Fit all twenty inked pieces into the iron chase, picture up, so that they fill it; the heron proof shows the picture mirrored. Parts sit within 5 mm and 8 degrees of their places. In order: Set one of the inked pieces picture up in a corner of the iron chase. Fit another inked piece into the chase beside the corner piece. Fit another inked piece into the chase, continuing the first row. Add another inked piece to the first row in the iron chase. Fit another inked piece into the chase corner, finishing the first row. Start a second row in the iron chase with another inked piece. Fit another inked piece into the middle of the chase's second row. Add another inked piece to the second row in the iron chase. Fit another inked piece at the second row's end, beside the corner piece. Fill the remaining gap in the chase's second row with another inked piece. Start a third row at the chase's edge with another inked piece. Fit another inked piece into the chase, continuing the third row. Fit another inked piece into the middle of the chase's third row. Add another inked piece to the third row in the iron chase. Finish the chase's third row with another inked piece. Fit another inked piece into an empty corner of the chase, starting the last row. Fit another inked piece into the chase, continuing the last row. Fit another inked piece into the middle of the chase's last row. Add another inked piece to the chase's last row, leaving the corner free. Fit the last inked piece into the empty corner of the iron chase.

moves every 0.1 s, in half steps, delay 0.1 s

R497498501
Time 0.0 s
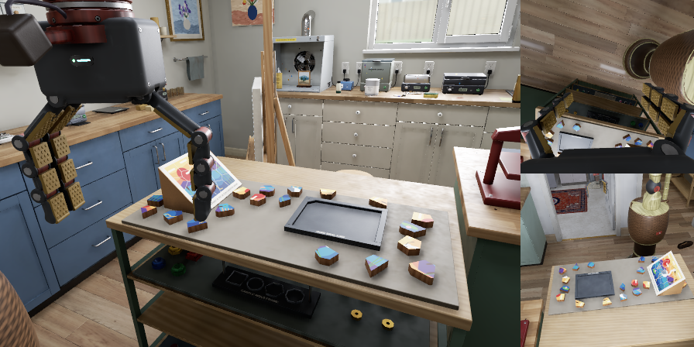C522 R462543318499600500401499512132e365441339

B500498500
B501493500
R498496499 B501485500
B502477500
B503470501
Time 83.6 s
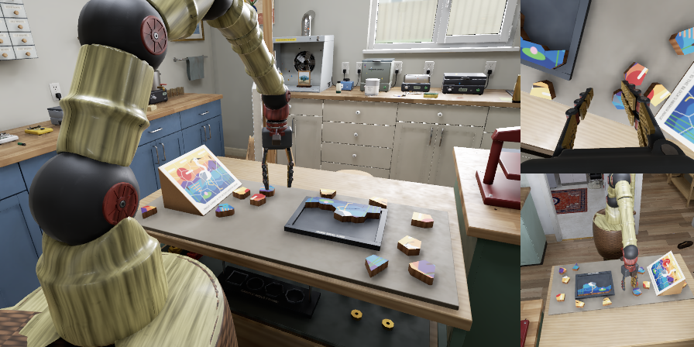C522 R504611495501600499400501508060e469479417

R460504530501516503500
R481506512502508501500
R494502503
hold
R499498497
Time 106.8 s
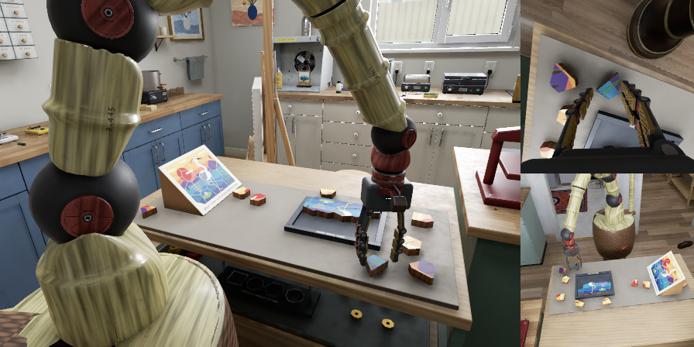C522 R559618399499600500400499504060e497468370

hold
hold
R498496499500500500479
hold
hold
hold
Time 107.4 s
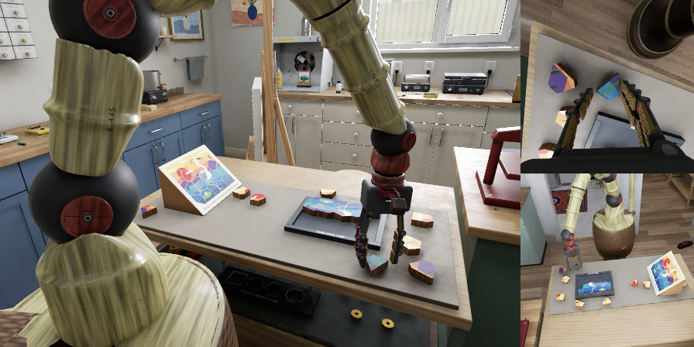C522 R559618400499600500400499504060e497468370

hold
hold
hold
hold
hold
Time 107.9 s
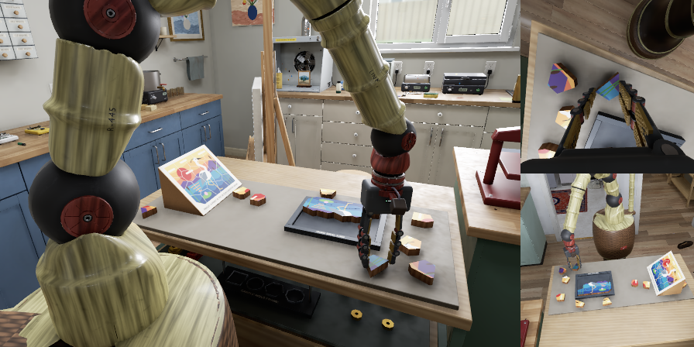C522 R559618400499600500400499504049e497468370

hold
hold
hold
R498486503
R500474512500496500500
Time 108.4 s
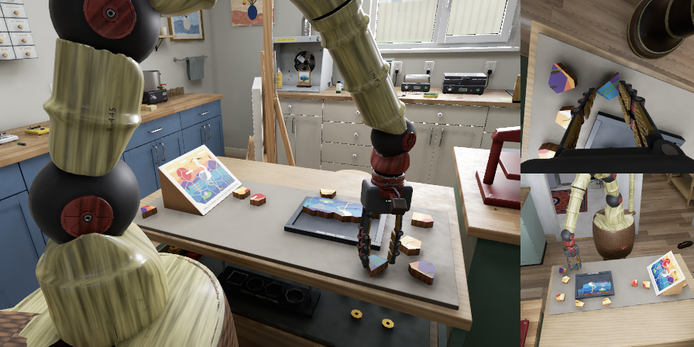C522 R559618400499600500400499504048e497468370

R507458532500488500500
R513450554500480500500
R523454585500472500500
R529464606500466500500
R533480620500460500500
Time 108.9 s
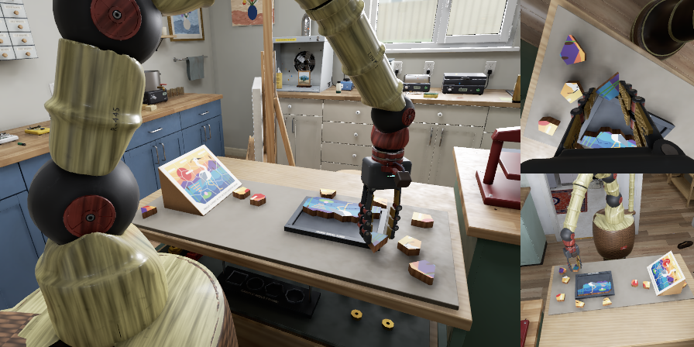C522 R563608416499600499401499485048e496468377

R534490623503458499500
R530498614503462499500
R525498597503468499500
R518500570503476499500
R512502544504484498500
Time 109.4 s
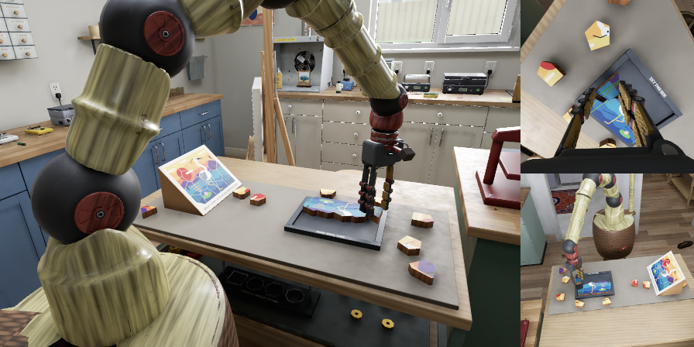C522 R571608443499600498410498456048e502478391

R505502519
R500500504501498498500
R498498499
hold
hold
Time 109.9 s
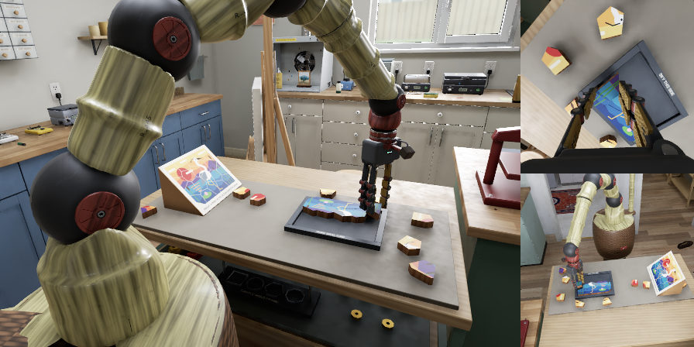C522 R572609446500600499412499453048e502480392

hold
hold
R498498496498500499500
R497504498493500496500
R498508499490500494500
R497508501490500494500
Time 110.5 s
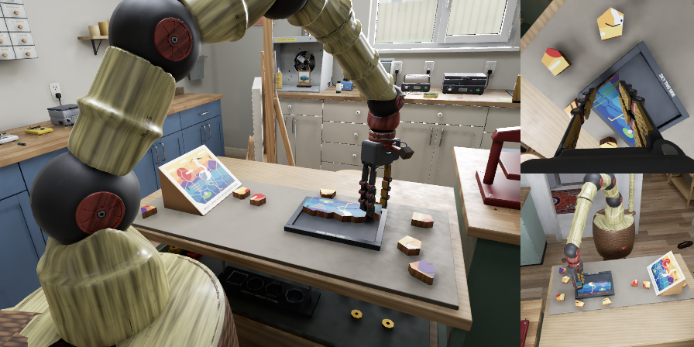C522 R572610446502600495412499453048e502481394

R498508499
R497508498
R496508500
R495506501
R495506501
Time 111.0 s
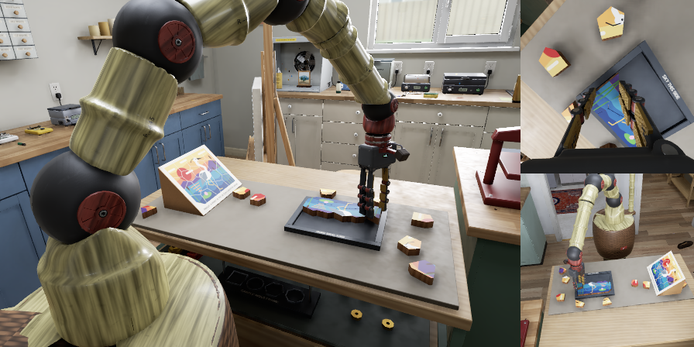C522 R572613446503600493412499453048e502483396

R497504501
R498502499
hold
hold
R498496496500500500515
hold
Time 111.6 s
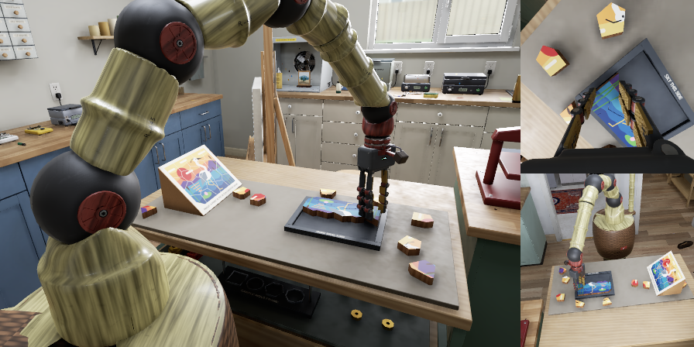C522 R572614446503600493412499453048e503483396

hold
hold
hold
hold
hold
hold
